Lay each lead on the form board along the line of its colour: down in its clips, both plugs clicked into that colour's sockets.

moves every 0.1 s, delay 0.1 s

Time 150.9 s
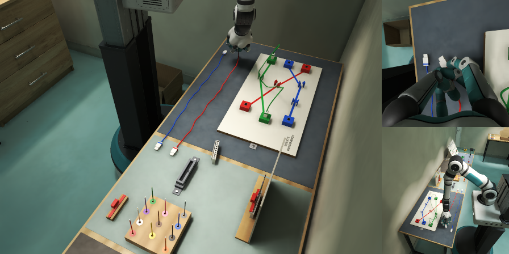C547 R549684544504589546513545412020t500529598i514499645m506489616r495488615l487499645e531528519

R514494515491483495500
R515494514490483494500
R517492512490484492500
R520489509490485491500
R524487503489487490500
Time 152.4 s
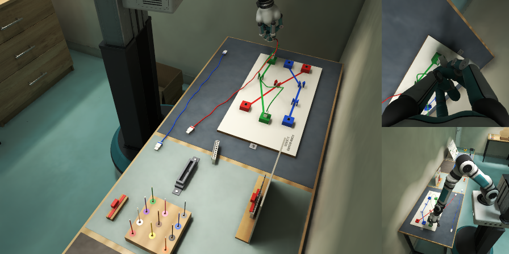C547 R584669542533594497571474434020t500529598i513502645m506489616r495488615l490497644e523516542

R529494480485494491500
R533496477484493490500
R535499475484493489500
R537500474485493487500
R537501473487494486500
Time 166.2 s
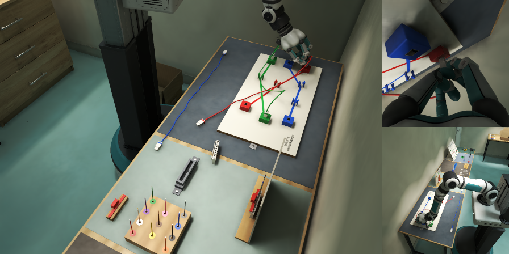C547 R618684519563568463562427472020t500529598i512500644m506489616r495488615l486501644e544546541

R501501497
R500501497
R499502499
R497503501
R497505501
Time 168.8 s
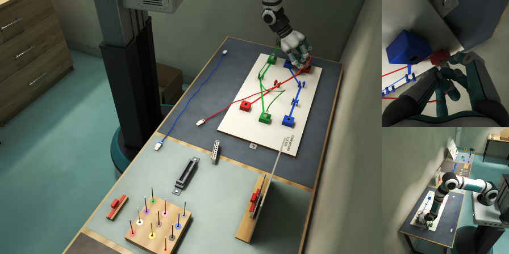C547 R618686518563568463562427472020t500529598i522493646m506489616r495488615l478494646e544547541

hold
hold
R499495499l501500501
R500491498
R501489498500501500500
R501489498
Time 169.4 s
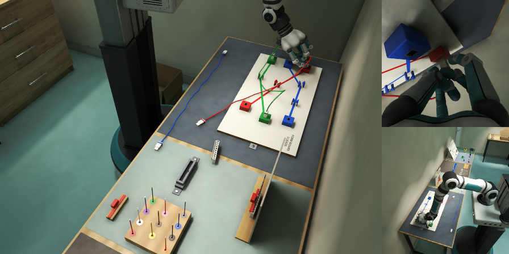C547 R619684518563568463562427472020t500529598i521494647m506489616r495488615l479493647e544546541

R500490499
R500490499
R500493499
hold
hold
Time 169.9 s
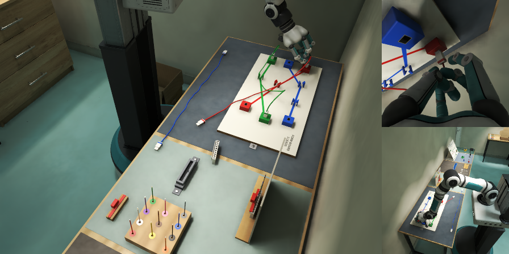C547 R619680518563568462562427471020t500529598i521494647m506489616r495488615l479494647e542542541

hold
Ri488503498l512504497
Ri486504496l515504496
Ri485505495l515504495
Ri484505492l515505493
Ri487504493
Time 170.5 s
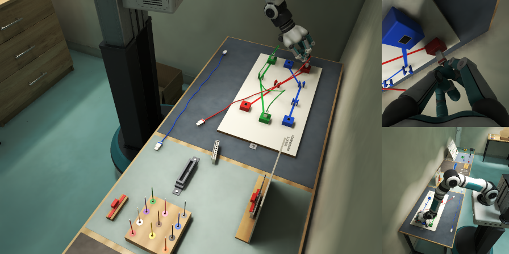C547 R619680518563568462562427471020t500529598i509498644m506489616r495488615l492498644e542542541

Ri489503494
hold
hold
hold
hold
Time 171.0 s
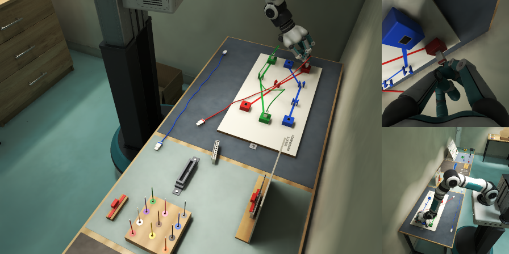C547 R619680518563568462562427471020t500529598i508499644m506489616r495488615l492499644e542542541

R499500499
R498503499
R497505500
R497507500
R497508500501500500500i484500490
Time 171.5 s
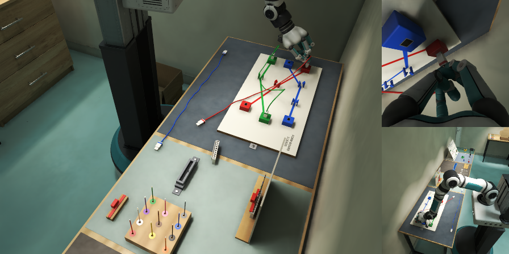C547 R619681518563568462561427471020t500529598i508502644m506489616r495488615l492502644e543544541

R497510500i482498489
R496510500l518496490
R494510501
R495511501l519495490
R497510500
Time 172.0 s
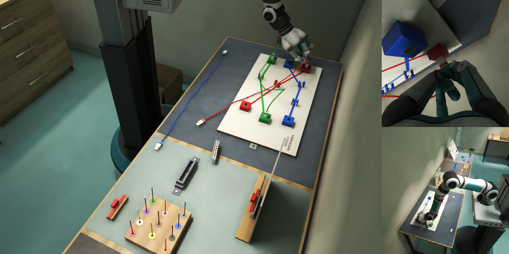C547 R619683518564567462561426471020t500529598i507504643m506489616r495488615l492504643e544546541

R496510499
R496511498
hold
R495511500
hold
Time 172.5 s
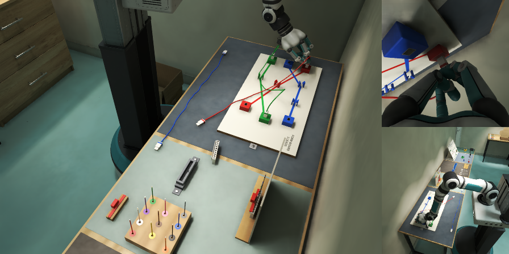C547 R619683518564567462560426471020t500529598i507505642m506489616r495488615l492505642e544546541

hold
hold
R498502499
R500495499
R500495499
R499497499
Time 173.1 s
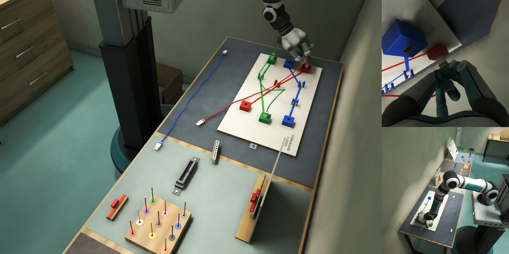C547 R619682518563568463561427471020t500529598i508501644m506489616r495488615l492501644e543544541

hold
hold
hold
R499499499i508495501l493495501
Ri511494502l490494502
Ri512494502l489494502
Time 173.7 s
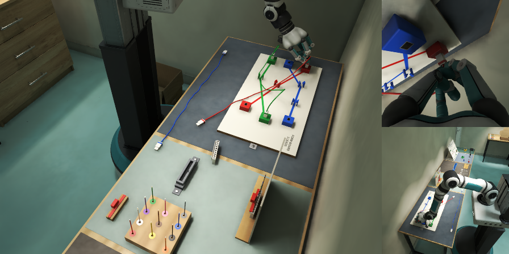C547 R619682518563568463562427471020t500529598i511498643m506489616r495488615l489498644e543544541

Ri514494504l489495503
R499499500i511496502l494498501
Ri504499501
Ri499500500
hold
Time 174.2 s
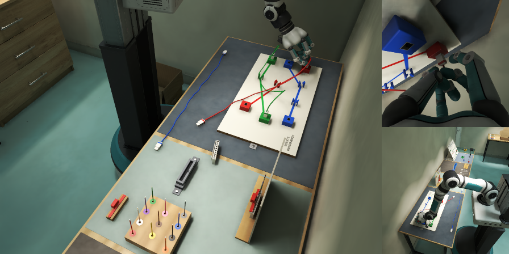C547 R619682518563568463562427471020t500529598i524492647m506489616r495488615l479493646e543544541

Ri498501500
hold
hold
R491487502
R483475504500499500500
R476468498503495502500
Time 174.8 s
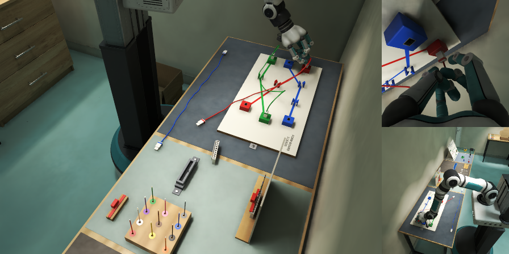C547 R616676519563568463562427471020t500529598i522493647m506489616r495488615l479493646e540538541

R470467487505492504500
R465468477506490507500
R462471472506489509500
R460477470505490510500
R458483468502491512500
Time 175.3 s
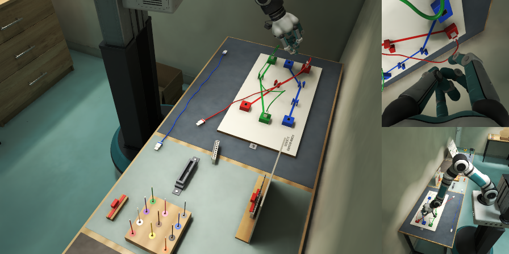C547 R597661508558579481576439477020t500529598i522493647m506489616r495488615l479493646e523517528

R457490467499491514500
R457496467496491516500
R457499467495491516500
R457499468496491516500
R456499467497491516500
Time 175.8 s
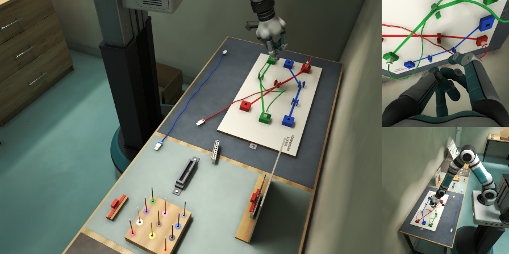C547 R573659491537592484592462494020t500529598i522493647m506489616r495488615l479493646e511509518

R456499466498491516500
R456499466500491516500
R457500466501491516500
R457503467501491516500
R457506468500490517500
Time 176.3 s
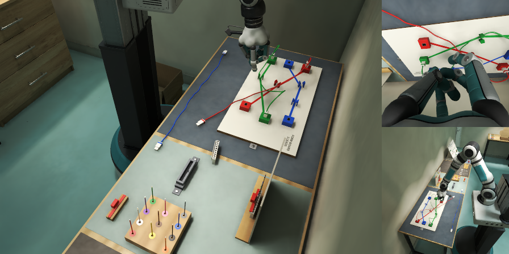C547 R551659475514598487599488510020t500529598i522493647m506489616r495488615l479493646e504508511

R457509470498488520500
R458513471496487523500
R461516473495486524500
R463517474493485525500
R464518476492484525500
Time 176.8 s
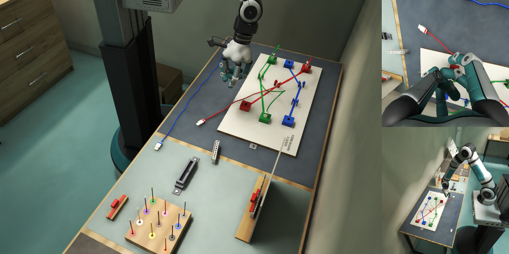C547 R528666459478596482591527533020t500529598i522493647m506489616r495488615l479493646e506514501

R465520478492484524500
R466522480491483523500
R469525482491483521500
R478531487494488514500
R487533493498494506500
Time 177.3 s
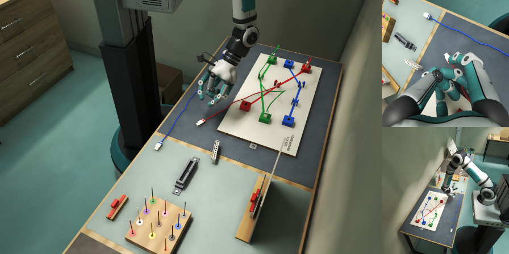C547 R509677446451576458559565548020t500529598i521493647m506489616r495488615l479493646e517530492

R494522498
R498508501
hold
hold
hold
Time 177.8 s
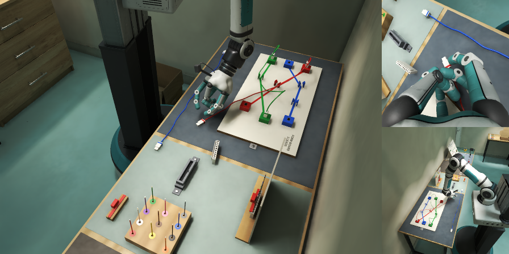C547 R507685445450574456555567550020t500529598i522493647m506489616r495488615l479493646e521539488

hold
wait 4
R500510496499501500500
R500521492499502500500
R500522493
R499517497
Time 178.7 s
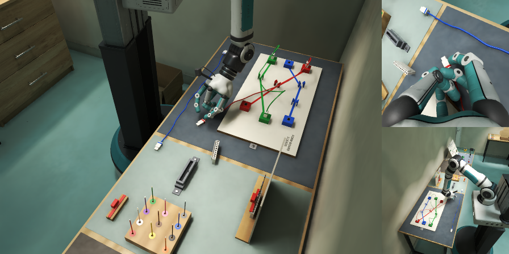C547 R507690443449574456556567548020t500529598i521493647m506489616r495488615l479493646e522544486

R499513500500500500500
R499509501
R500504500
hold
hold
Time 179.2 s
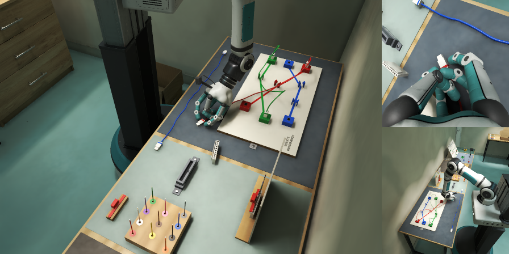C547 R507696442449574456556567548020t500529598i522493647m506489616r495488615l479493646e524550484

Ri490503500l510503500
R499499501i484505494l516505494
Ri482506492l517505493
Ri484506490l519506488
Rl520506486
hold
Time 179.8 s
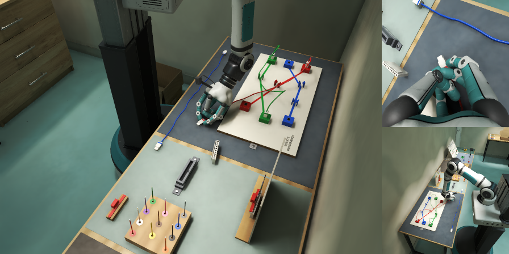C547 R507696443449574456556567548020t500529598i514496646m506489616r495488615l487497645e524550484

Rl518503488
Ri484504490
Rl517501489
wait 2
R499491500502506492500
R499481500504513484500
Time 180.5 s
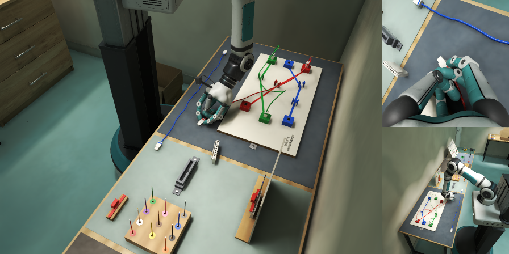C547 R507696442449574456556567548020t500529598i514497646m506489616r495488615l488499644e524550484

R499475499503515481500
R500476500503514480500
R503477502503514480500
R505477502502514480500
R507477503502513480500
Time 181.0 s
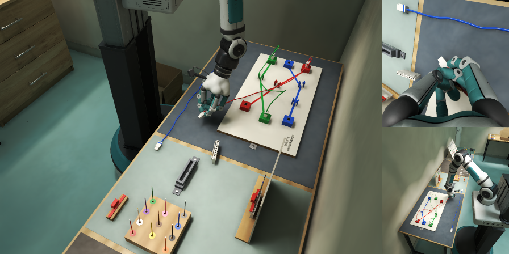C547 R508685443468590472585541533020t500529598i515498646m506489616r495488615l489499643e509531484

R509478504501512479500
R511479505501512479500
R512479506501512479500
R513479507501511479500
R514481508502511479500
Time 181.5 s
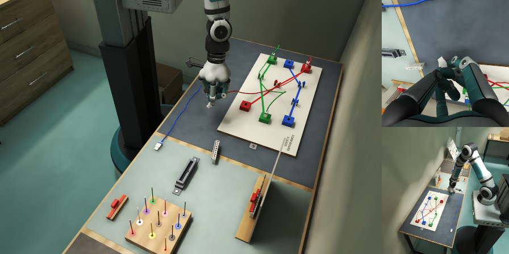C547 R515673445499597478599503511020t500529598i515498646m506489616r495488615l489499643e496517488

R516483508502511479500
R519486509503511478500
R522490510505510478500
R524494510506509478500
R526499511507509479500
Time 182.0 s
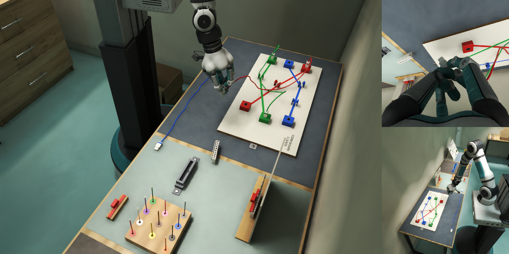C547 R526665450534592479593464490020t500529598i515498646m506489616r495488615l489499643e489511492

R527503512507509479500
R528506513507509478500
R528509513506509479500
R520518510505508484500
R510526507504507489500
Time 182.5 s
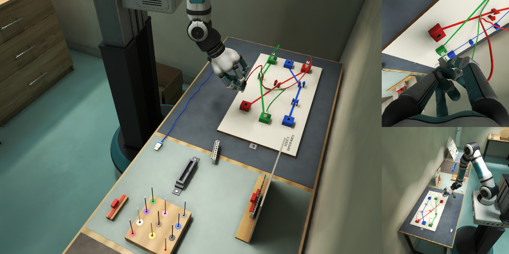C547 R542666456563575481569434469020t500529598i515498646m506489616r495488615l489499643e493519484

R503530504503504494500
R500528502
R499517501
hold
hold
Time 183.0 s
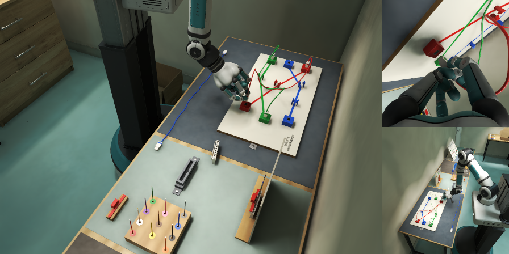C547 R545680458570569480559429461020t500529598i515498646m506489616r495488615l489499643e499535474

hold
hold
hold
R499504501499497501500
R498508501498494502500
R498508501498495501500
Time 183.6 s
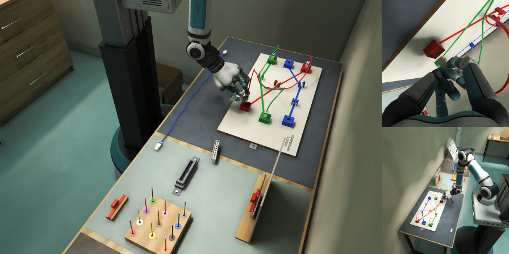C547 R545681458569570482561430464020t500529598i515498646m506489616r495488615l489499643e499536473

R499506501
R500505500
R500503500
R500501500
R501501500
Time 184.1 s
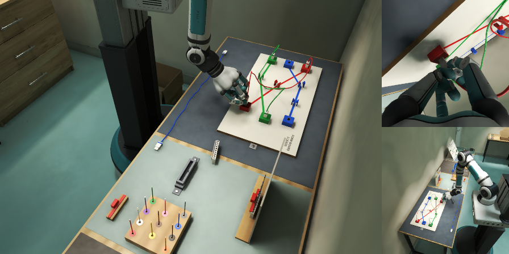C547 R545684458570570483563429467020t500529598i515499646m506489616r495488615l489500643e500539471

R502501499
hold
R500502500
R498504501
R498506502
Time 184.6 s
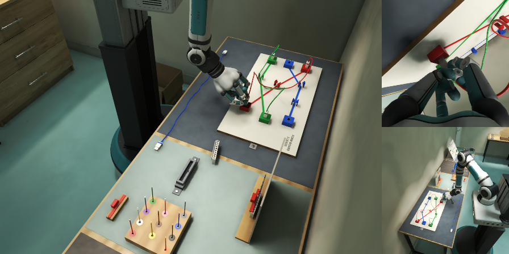C547 R545684458570570483563429467020t500529598i515501645m506489616r495488615l489501642e500539471

R498507502
R498508501
R499508501
hold
hold
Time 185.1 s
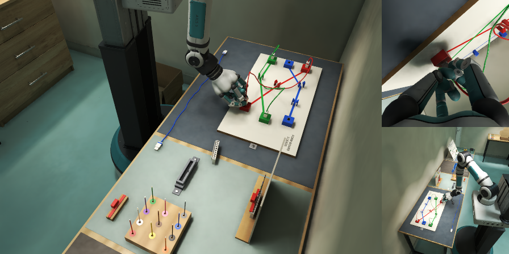C547 R544687458570570483562429467020t500529598i516503645m506489616r495488615l490502641e500542470

R501497500
R502494500
hold
hold
R499498501
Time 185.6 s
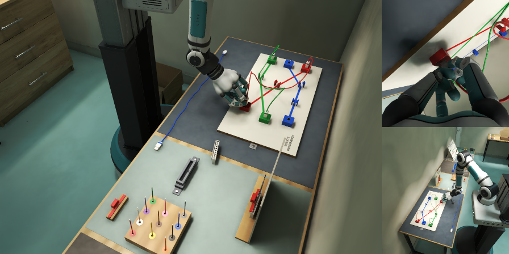C547 R545686458570570483563429467020t500529598i516499646m506489616r495488615l490499642e500541471

hold
Ri502499499l499498498
Ri510497499l490497500
Ri510497500
Ri511498499l489498499
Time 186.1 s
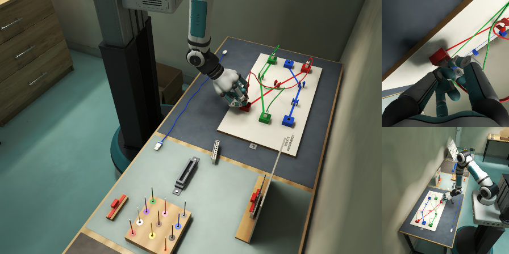C547 R545686458570570483563429467020t500529598i519498645m506489616r495488615l487498642e500541471

Ri502498501l491497502
Ri497498501l496497503
Ri495498501l500498504
Rl502499503
hold
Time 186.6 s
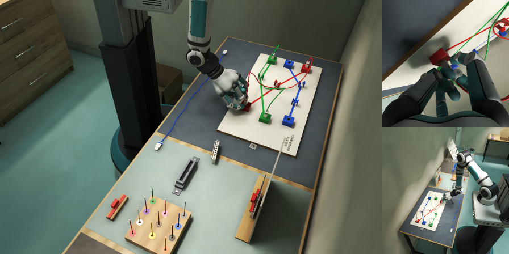C547 R545686458570570483563429467020t500529598i523494646m506489616r495488615l476494645e500541471

Ri499499500l502500501
hold
hold
R501495500
R502491500
R502490501501500500500
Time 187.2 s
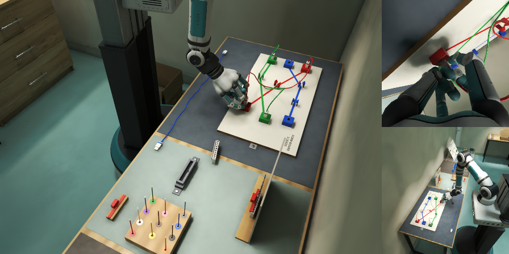C547 R545685458570570483563429467020t500529598i522493646m506489616r495488615l479494647e500540471

R502490501
R502490501
R501490501
hold
R500498500
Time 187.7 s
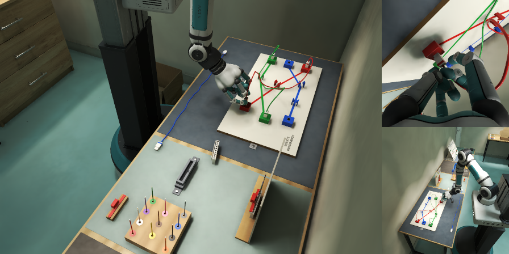C547 R547680458570570483563430466020t500529598i522493646m506489616r495488615l479494647e500534474

R500499500
hold
Ri490503500l510503500
Ri487504498l514504497
Ri486505496l515504495
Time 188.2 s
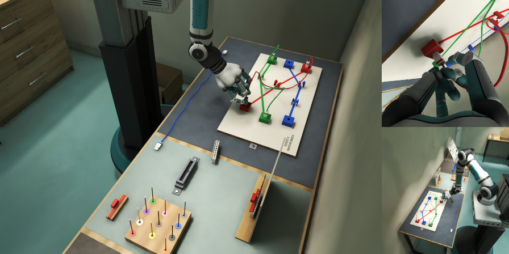C547 R547680458570570484563430466020t500529598i518494647m506489616r495488615l482495647e500534474

Ri484505492l517505491
Ri487504493l517505490
hold
Rl510503494
Rl509502495
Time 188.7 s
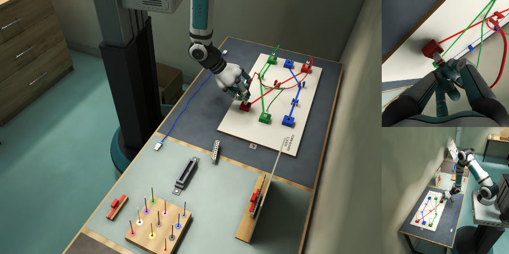C547 R547680458570570484563430466020t500529598i508498644m506489616r495488615l494499643e500535474

Rl508502495
hold
hold
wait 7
R500501501
R500503500
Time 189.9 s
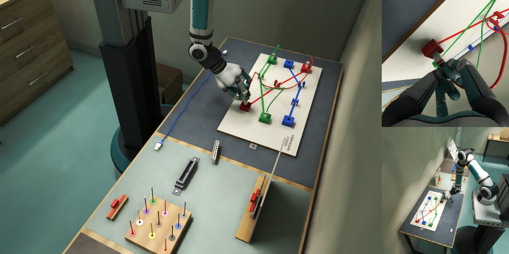C547 R547680458570570484563430466020t500529598i508498644m506489616r495488615l494499643e500535474

R499505500
R498507501
R497508502i489500494l512500493
R497509502i483499490l519498488
R497510503l520495488
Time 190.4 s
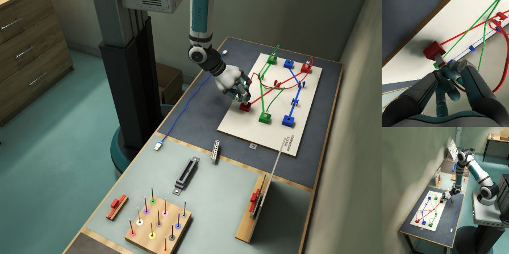C547 R547682457570569483562429467020t500529598i506503642m506489616r495488615l496503641e500537472

R497510504l521492487
R498511504
R500510503m485498485l521492488
R499510503
R498511502
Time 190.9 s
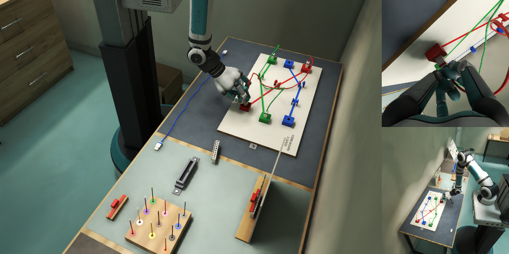C547 R547683457571569483562428467019t500529598i507504642m506490616r496489615l497503640e500539472

R497511502
R497511503l520492488
R497511504m484498485
Rl521492487
hold
Rm484498486
R497509503
R499502501
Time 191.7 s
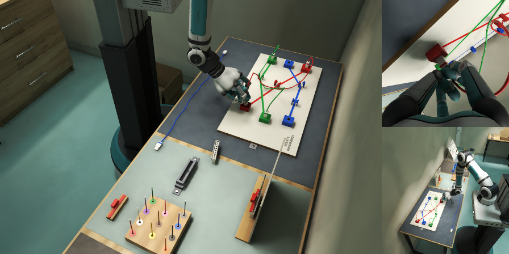C547 R546684457571568483561428467019t500529598i508505642m507490616r496489615l498504639e500539471

R500495500
R500495499l508496496
Rl505500497
R499499501
Rl505502496
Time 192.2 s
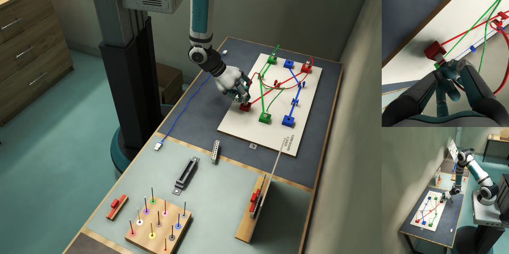C547 R547682457570570484563430466019t500529598i507499644m506490616r496489615l497499642e500537473

Ri492499496m485498485l499499502
Ri511495502l488496504
Rl488495503
Ri510494501l490495501
Ri512494502l490495500
Ri507497501l489496502
Ri503500501l493498503
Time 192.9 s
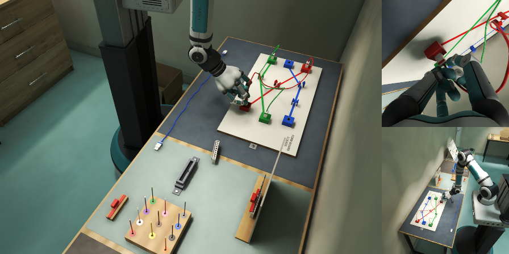C547 R547682457570570484563430466019t500529598i520492646m506490616r496489615l483494644e500537473

hold
Rl500501501
hold
hold
R493489502l501500500
R487478504499500501500
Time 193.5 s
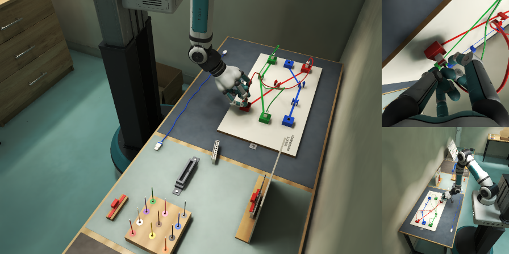C547 R547682457570570484563430466019t500529598i522493647m506490616r496489615l478493647e500537473

R488473505496501505500
R494473505492501510500
R500474505489501515500
R503474506488501519500
R508476509491501518500
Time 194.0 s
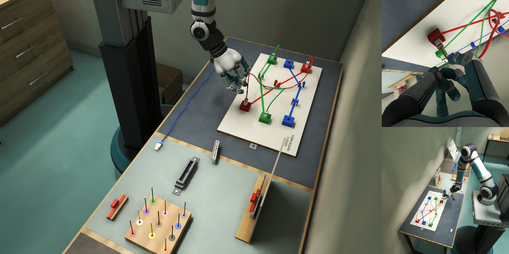C547 R543667459553580471576440475019t500529598i522493647m506490616r496489615l479493647e499516491

R512480511495501516500
R517483515501503515500
R525483522510506513500
R531484527518508510500
R531486527521509510500
